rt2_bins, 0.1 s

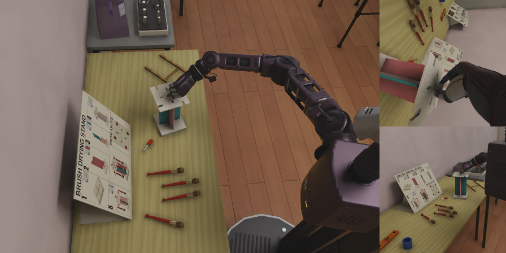R 588 -388 216, 74 -9 -67, 14 99 2, 6, tips 13 27 104, 13 53 105, 5 38 52, -9 35 47, -18 35 43. Base. Camera 440 399 1240, 4 -53 -84, -99 -16 5

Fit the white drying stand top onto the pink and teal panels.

0 128 128 126 128 128 128 255 128 128 128 128 128 128 128 128 128 128 128 128 128 128 128 128 128 128
